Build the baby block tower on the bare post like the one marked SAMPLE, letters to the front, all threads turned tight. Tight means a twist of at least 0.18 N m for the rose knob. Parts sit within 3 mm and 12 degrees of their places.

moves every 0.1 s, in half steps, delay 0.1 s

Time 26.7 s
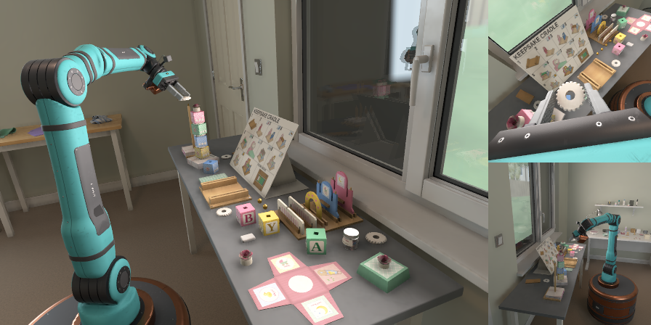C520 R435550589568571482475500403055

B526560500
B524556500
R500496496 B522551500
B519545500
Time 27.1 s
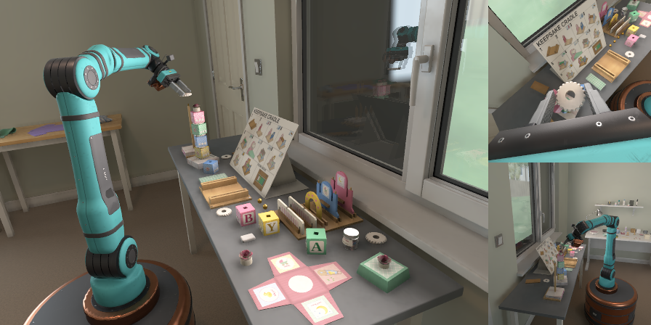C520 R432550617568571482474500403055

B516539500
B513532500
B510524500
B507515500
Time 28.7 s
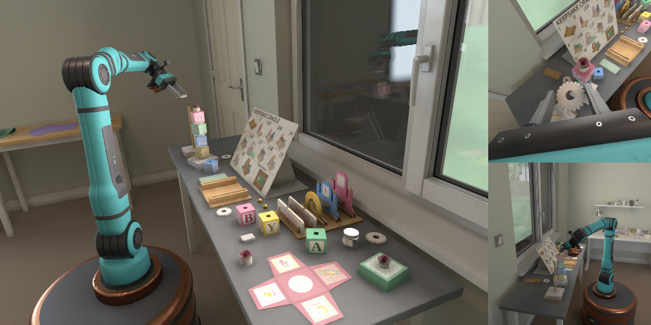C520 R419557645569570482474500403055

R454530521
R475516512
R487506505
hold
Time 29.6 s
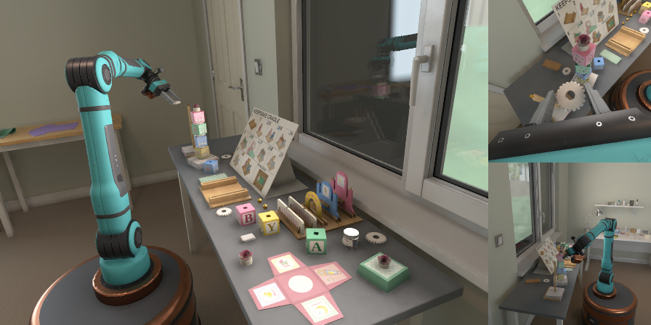C520 R410564650568571482475500403055

R536500565
R539500570
R539502570
R535502563
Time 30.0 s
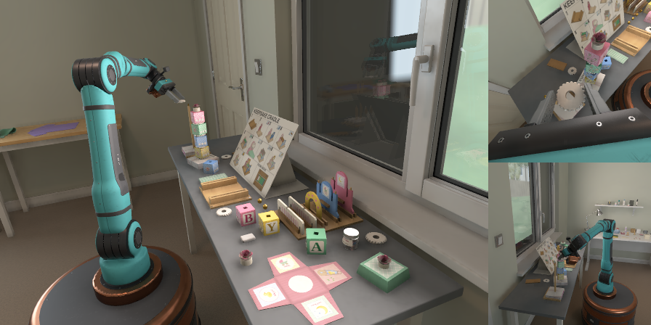C520 R416564660568571482474499403055

R530506554
R522510540
R516516528
R511524515
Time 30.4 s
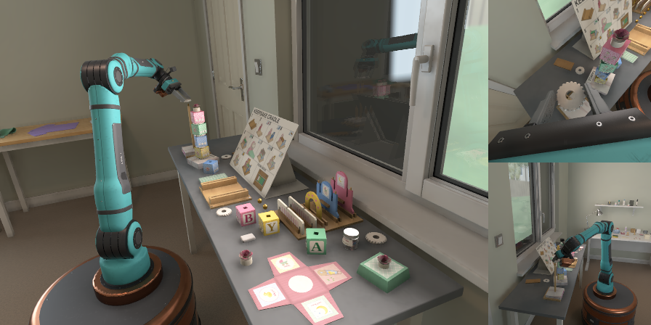C520 R421565670568571481474499403055

R504528507
R502532499
R498532496
R498536496
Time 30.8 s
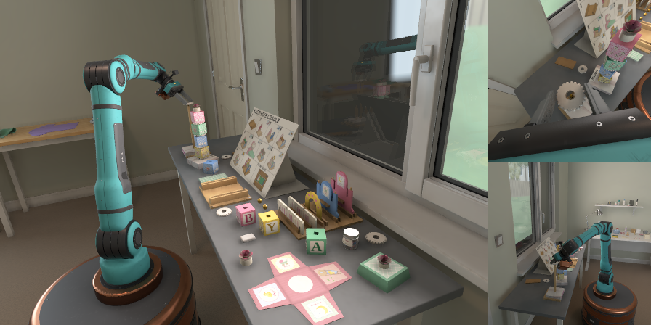C520 R422570672568571482474500403055

R499542498
R499558498
R499576498
R499592498
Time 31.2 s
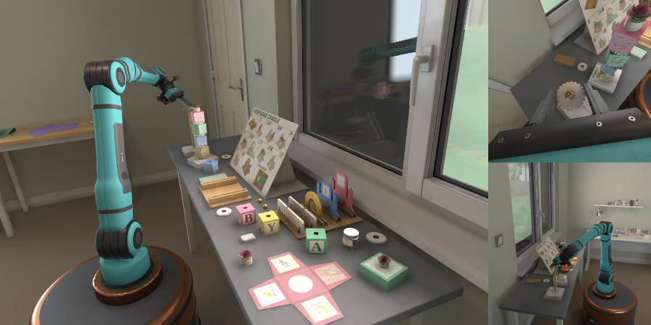C520 R422578672569570482474500403055

R498602496501500502500
R498608496
R498610496
R499610498
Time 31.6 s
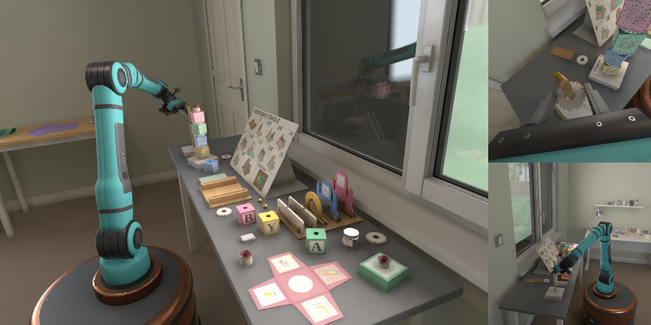C520 R422594672568571482474500403055

R499610498
R499610498
R498608496
R498598496
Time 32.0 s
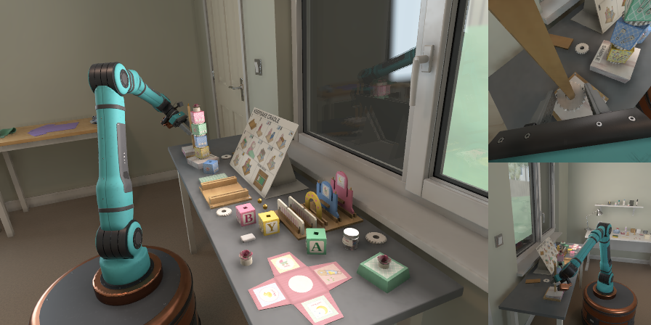C520 R422613672568571482474500403055

R498582496
R499562498
R499542498
R499522498
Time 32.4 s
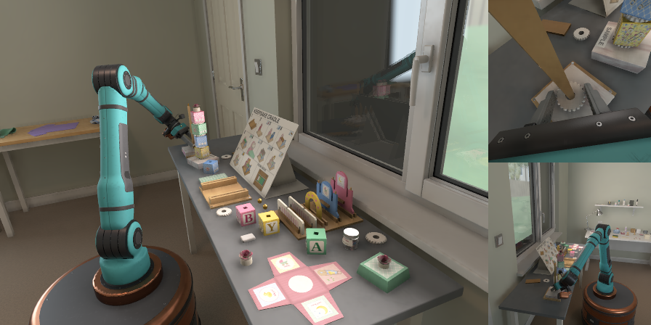C520 R422628672568571482474500403055

hold
hold
R499500498
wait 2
R499500498500500500519
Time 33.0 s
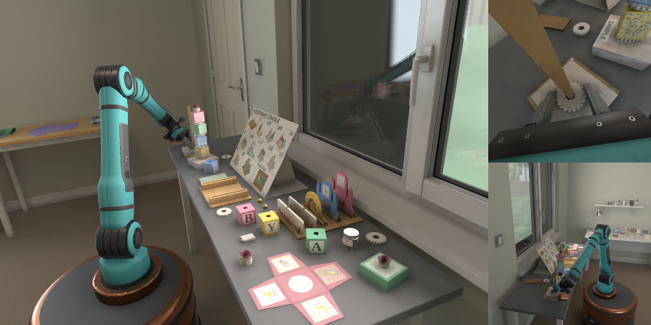C520 R422631672568571482474500403055

hold
hold
R502500499
R493492499
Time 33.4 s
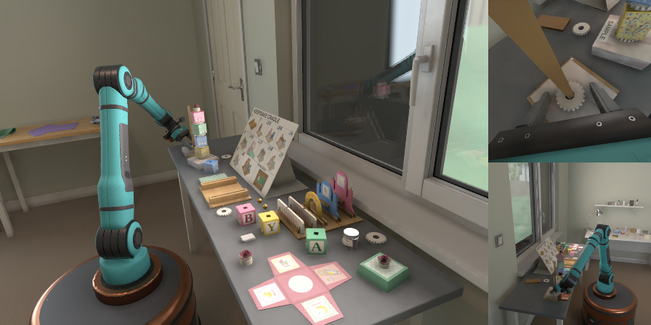C520 R422631672568571482474500403074

R480480502
R459460500500502500500
R437438494501504502500
R422432466502514503500
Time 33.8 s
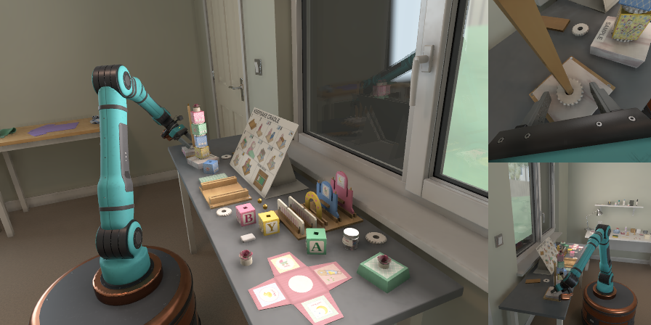C520 R418627672568571481474500403074

R416436424503526505500
R425450379501538506500
R444464349503548508500
R463478332503554508497
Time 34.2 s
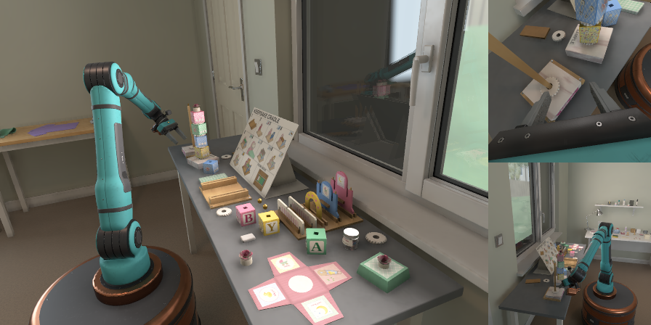C520 R405618660563573473460500408074

R479486325505556509500
R488490322506558509500
R494492322506558508500
R497494322505558506500
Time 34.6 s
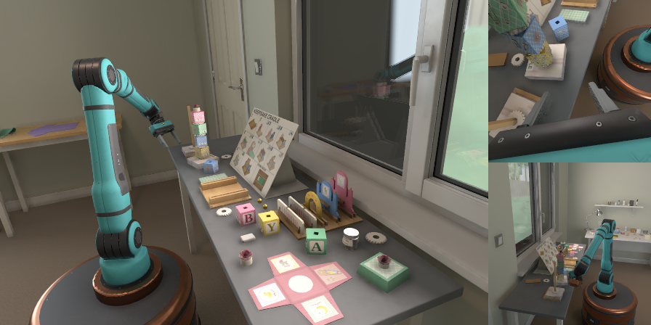C520 R402616632549577458434501425071

R500494324506558506500
R504494323506558505500
R508494324507560505500
R513496326507562504500
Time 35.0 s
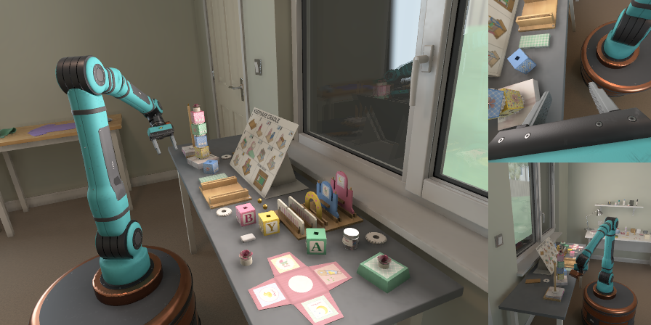C520 R402615604531580448414501450071

R517496328507564504500
R526496338506564503500
R538496350504564502500
R549496365504564500500
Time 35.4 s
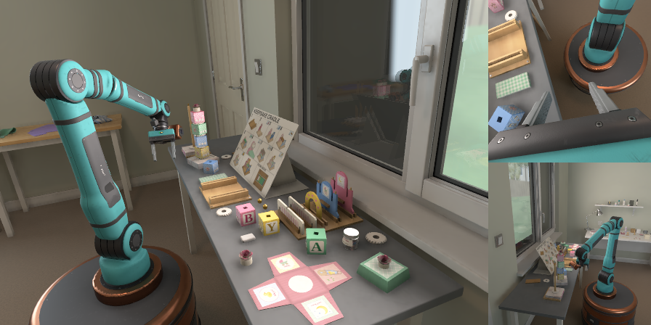C520 R406614576509583444401500483071

R555498382502564500500
R559496395500562500500
R564496406497560499500
R567496412497558499500
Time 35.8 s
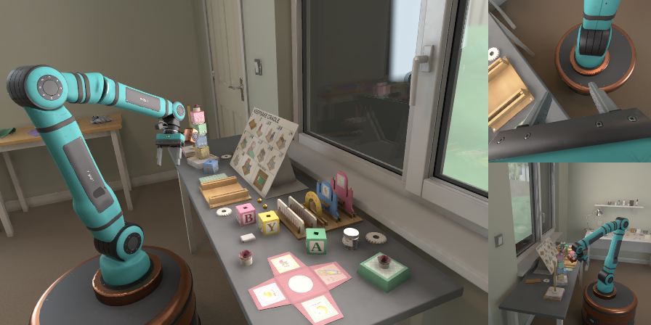C520 R415614557488583446402499519071

R569498414497556499500
R571498417497556500500
R572496418497558500500
R572496420496558499500
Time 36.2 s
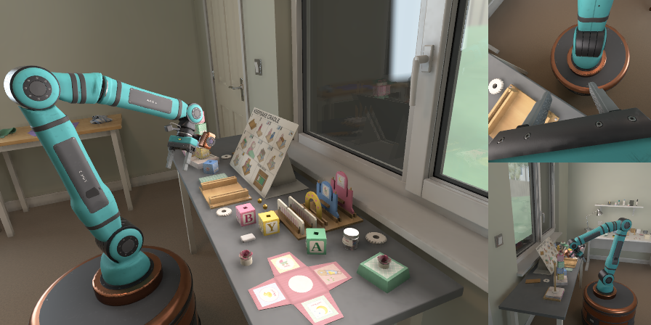C520 R426614544471583452413499550071

R574496419496558499500
R575496418497558501500
R579496416497560501500
R580498414497562501500
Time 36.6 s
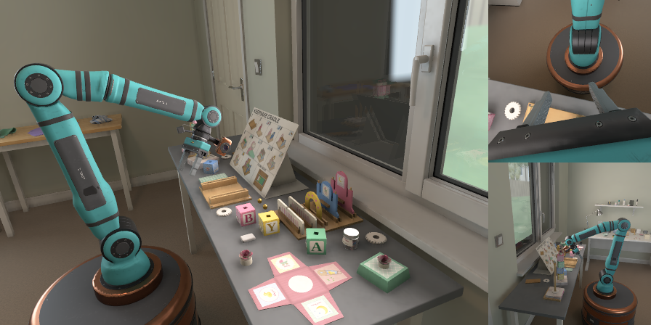C520 R438613531456582463435499576071

R584496411497564501500
R587498409498568501500
R592496404498570502500
R596496399496574502500
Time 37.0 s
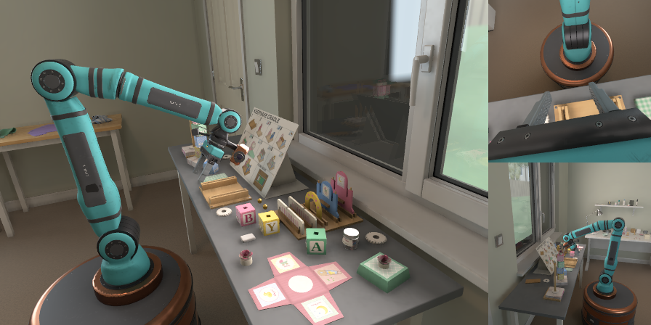C520 R452613517444581482467499595071

R603496393496578502500
R608498387498582502500
R612498385499586502500
R612498382499588503500
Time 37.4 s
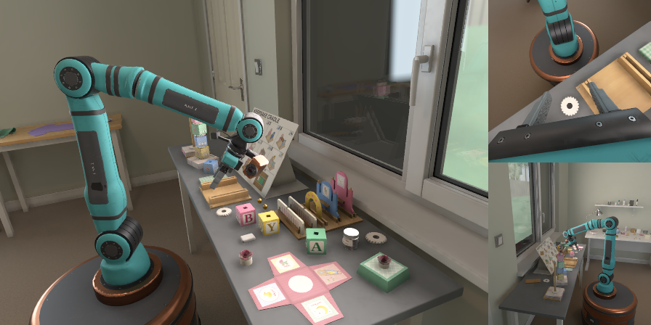C520 R469612501441580508512499599071

R613498384499588503500
R615498384499586503500
R613500386500586503500
R612502388500586503500
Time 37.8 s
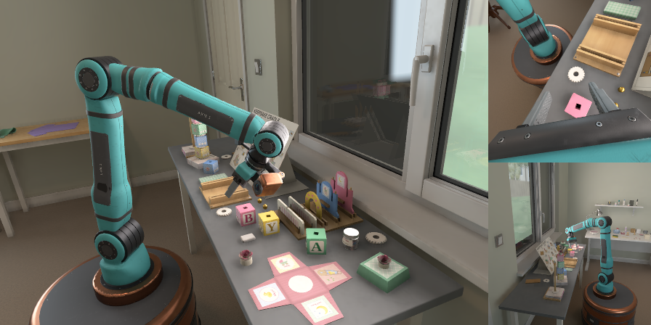C520 R487612482450579535558500582071

R607508397502586501500
R603516408502582501500
R584530435502572501500
R563544465502558501500
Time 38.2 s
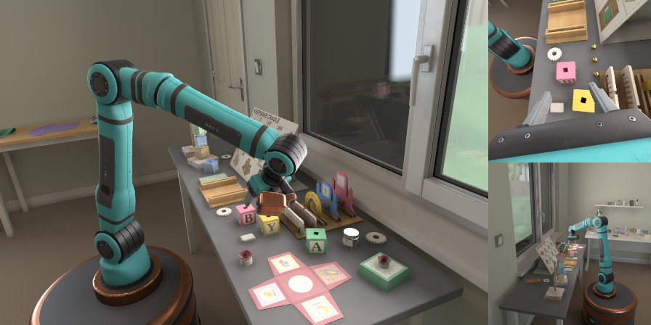C520 R505614466471578555589500546071

R535550496502538500500
R513544513
R501530516
hold
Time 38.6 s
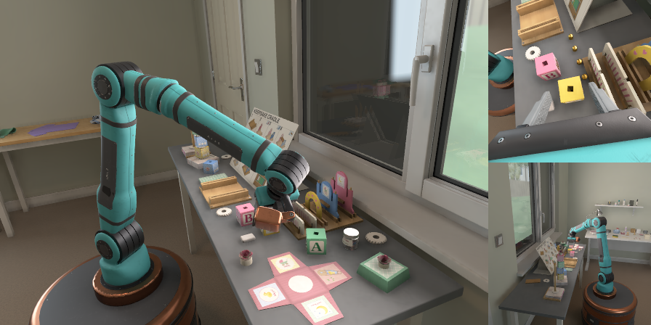C520 R511622465483577561596500527071

hold
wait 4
R496498502
R496498506
hold
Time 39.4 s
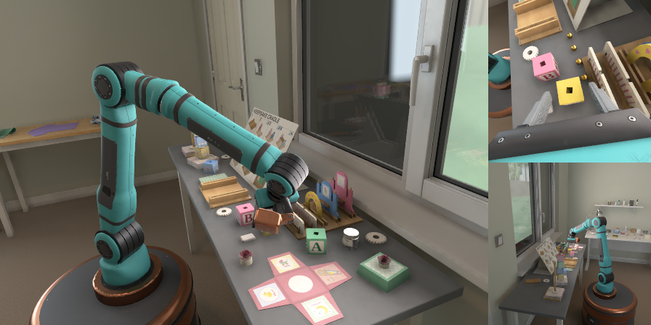C520 R511623465483577561596500526071

hold
hold
R496498500
R496506498
R494516496
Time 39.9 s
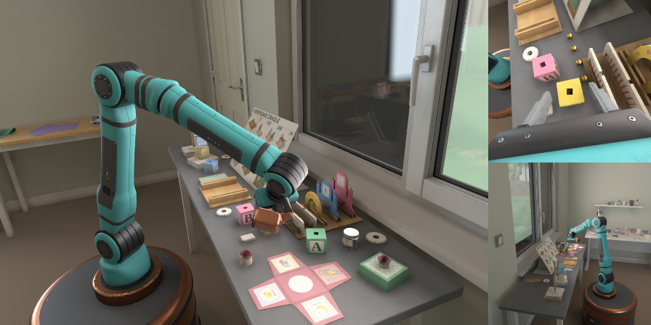C520 R511623466483577561596500526071

R496532496498498500500
R496540498
R498536500
R498528500500500498500
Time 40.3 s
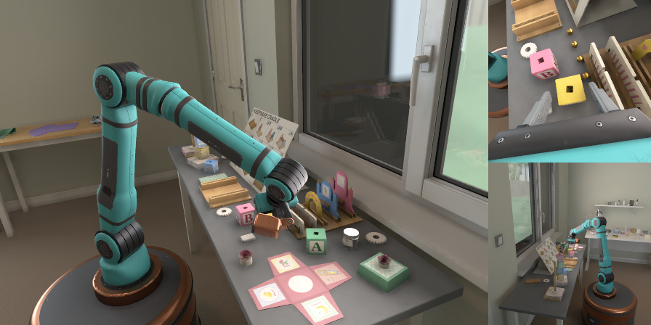C520 R511627465483578561596501527071

hold
hold
hold
hold
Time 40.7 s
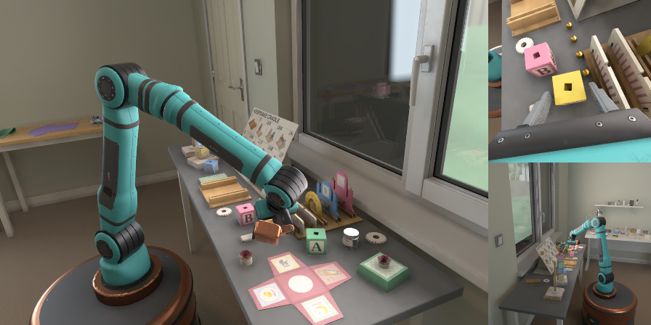C520 R511631465483578561596500527071

R498498500500500500469
hold
hold
R498498500
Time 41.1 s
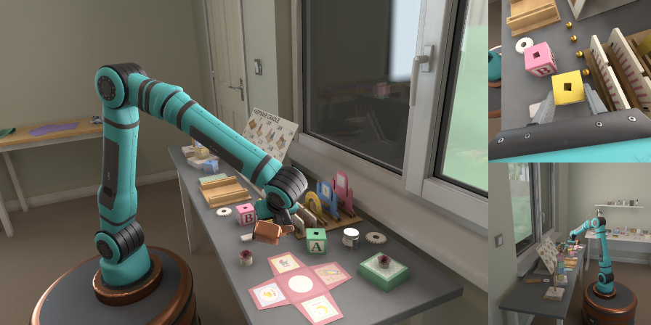C520 R511631465483578561596500527050

R498496500
R498478500
R498456502500498500500
R498426506498488500500
R496406516498476498500
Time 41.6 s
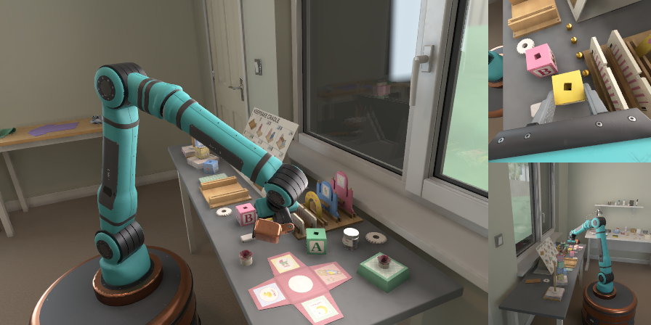C520 R511629465483578561596500527050

R487396540496456498500
R476400567496438498500
R464414593494422497500
R455426607495416497500
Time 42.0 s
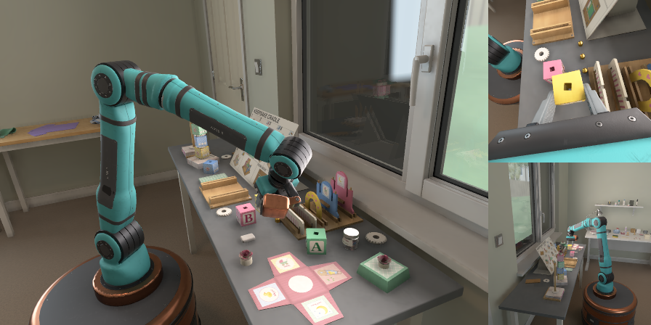C520 R509614470472579554589500546050

R450440614495414496500
R446446618498414495500
R446450620499414494500
R445452621499414494500
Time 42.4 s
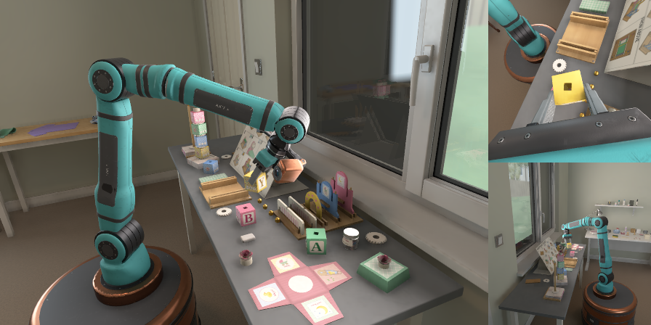C520 R502603489452582532556500583050

R446454622500414494500
R447454623500414493500
R448454622500414493500
R449454624501414493500
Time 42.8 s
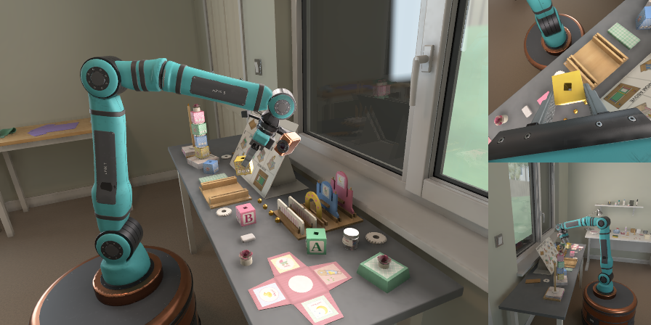C520 R494596509445584505510500600050

R451456625501414496500
R453456625502414498500
R456458625502414498500
R458458627502414498500
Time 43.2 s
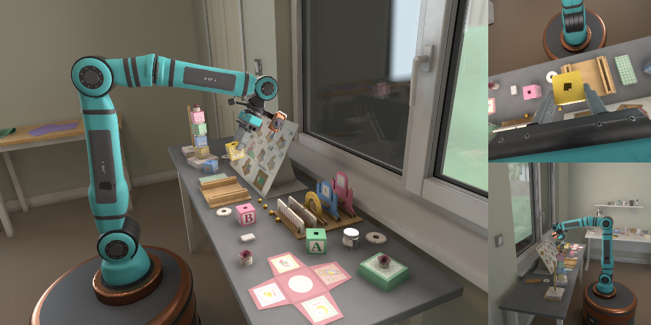C520 R486589529452585479460501592050

R461458629502414500500
R463460631501414503500
R466458633501414503500
R465458633499414502500
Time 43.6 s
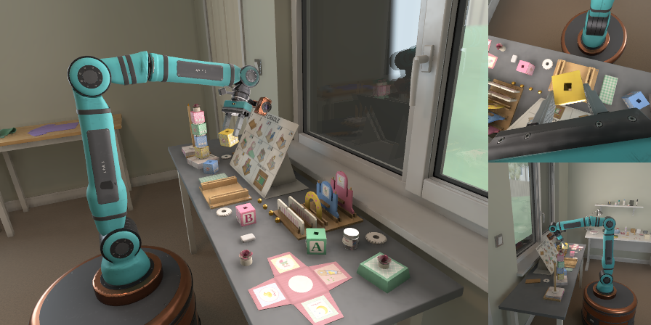C520 R480582550468585458421501561050

R466458633499414502500
R468458633496414501500
R470458634496414501500
R470458634496414500500
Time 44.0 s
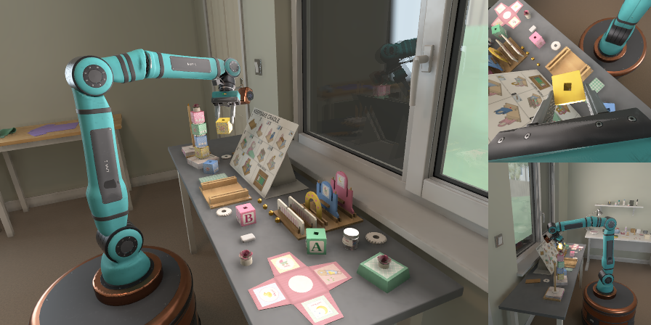C520 R474576572492584447401500516050

R469458634496414499500
R468458636496414499500
R470458635496414498500
R469460637496414498500
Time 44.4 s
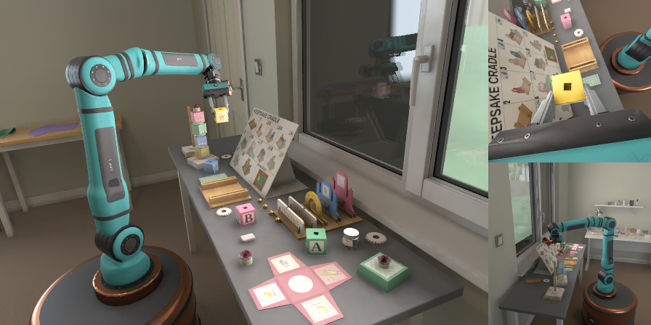C520 R469569594519582447406500467050

R468460635496414497500
R464462635499412498500
R461464636499412497500
R454468636499412497500
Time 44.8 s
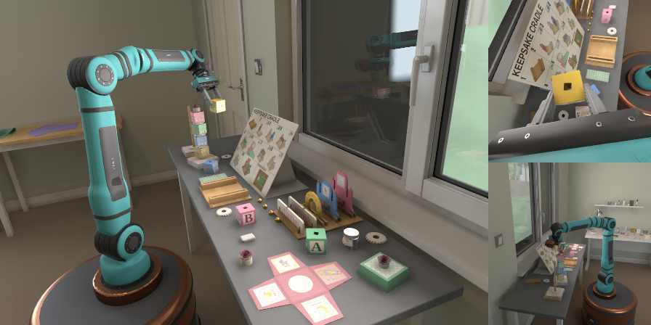C520 R464563617543581460433499426050

R444474634501412496500
R432480633501412496500
R420486629502412496500
R415490628501412497500
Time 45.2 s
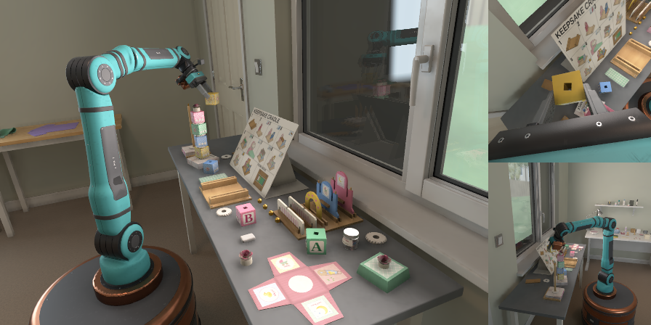C520 R455558639559579485477499403050

R412494622501416497500
R416494613502420499500
R424496597504432499500
R436496581504442500500
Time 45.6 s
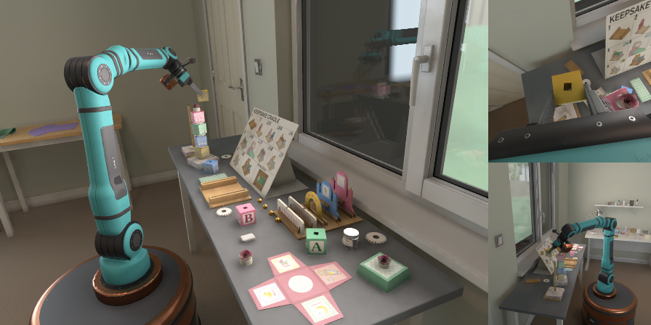C520 R441557660561578514524498403050

R453496559504458500500
R468496542502470500500
R483496523502482500500
hold
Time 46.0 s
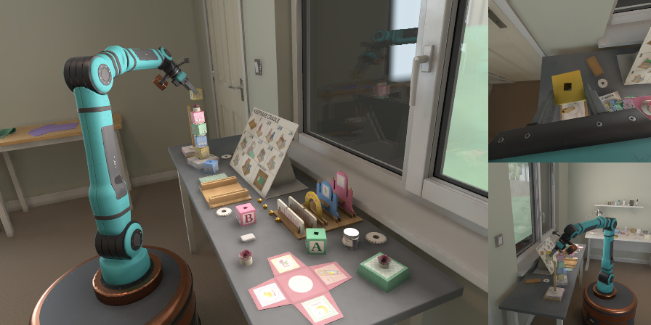C520 R431557671555578531550499413050

R498498501
hold
hold
hold
hold
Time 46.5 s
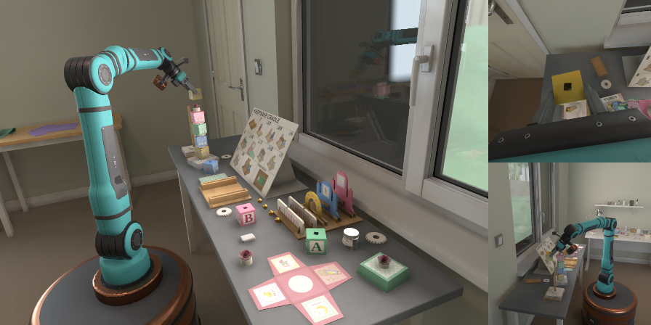C520 R431557673553578534554500416050

R502496494
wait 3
R499498496
hold
hold
R485496495
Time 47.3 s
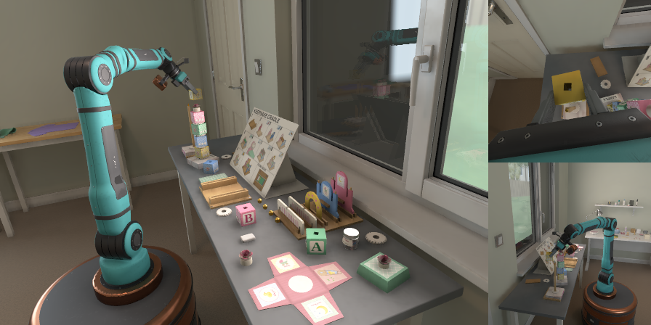C520 R431557672553578533554500416050

R466498496
R449500495
R442506493
R450514493
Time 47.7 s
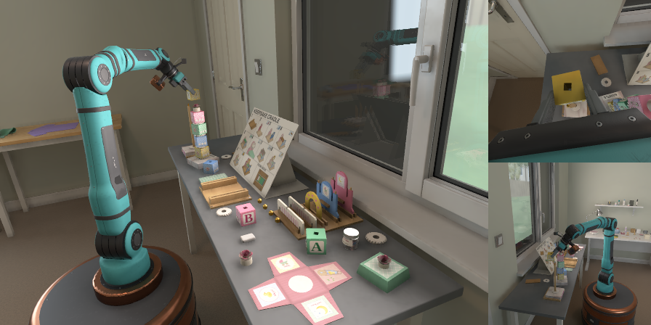C520 R427557672553578533553500415050

R464522495
R480528496
R490530497
R497530497
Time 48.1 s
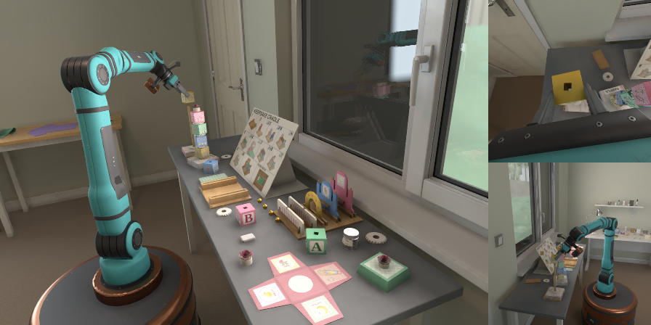C520 R420561672553578534553500415050

R499532498
R499534498
R499540498
R499556496
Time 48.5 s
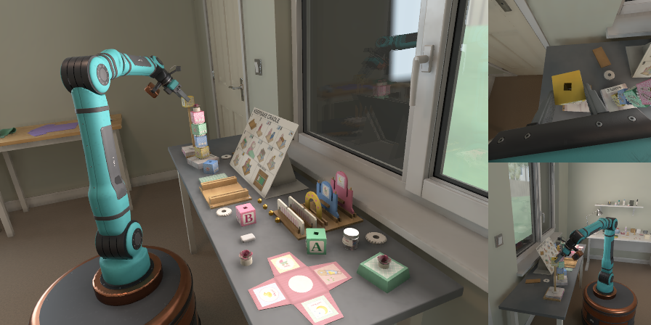C520 R420566672553578534554500416050

R501570496
R499586496
R499598496
R499606496
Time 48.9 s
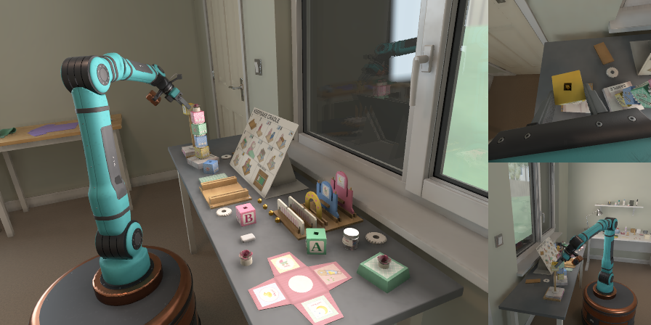C520 R420577672553578534554500416050

R499608496
R499608496
R499608496
R499608496
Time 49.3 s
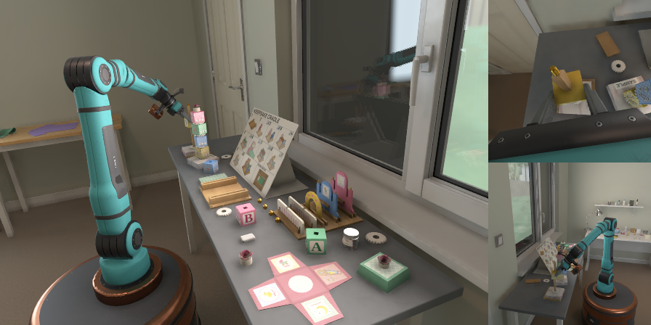C520 R420595672553578534554500416050

R499606496
R499594496
R499580496
R499560496
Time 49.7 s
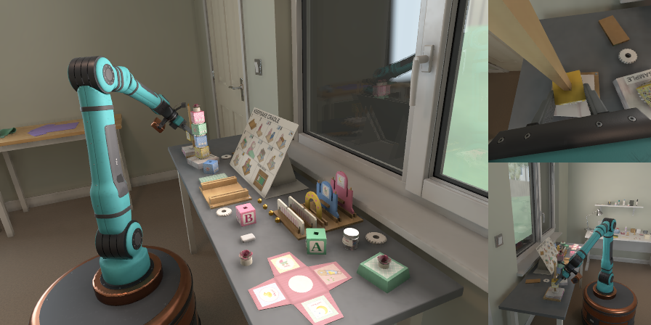C520 R420613672553578534554500416050

R499542496
R499522496
hold
hold
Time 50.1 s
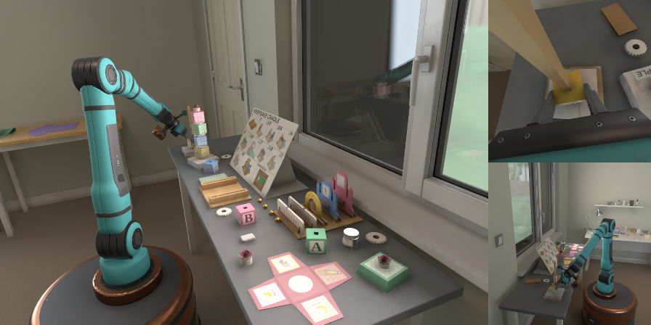C520 R420622672553578534554500416050

hold
R501500496500500500522
hold
hold
hold
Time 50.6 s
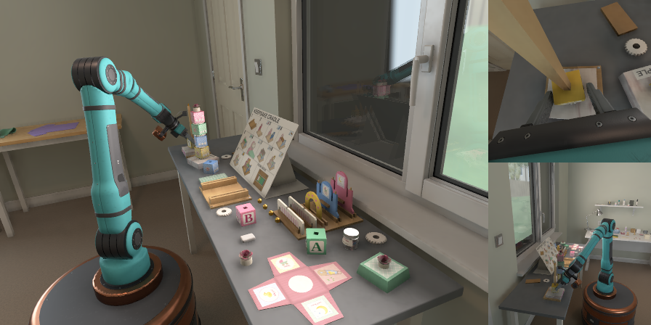C520 R420622672553578534554500416072

R493488496
R483474488
R470452481500504500500
R460426475499508502500
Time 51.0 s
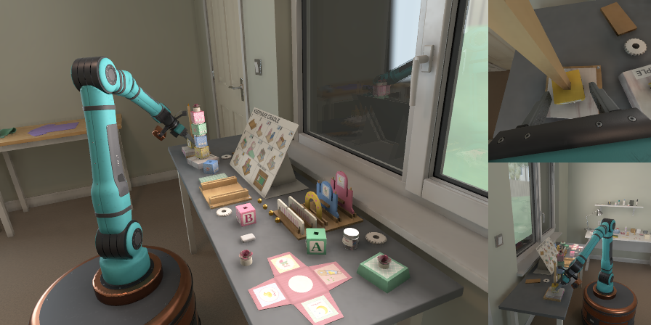C520 R419621671553578534554500416072

R460402482499522504500
R471382494498540506500
R488368507497558505500
R502366519497572507500
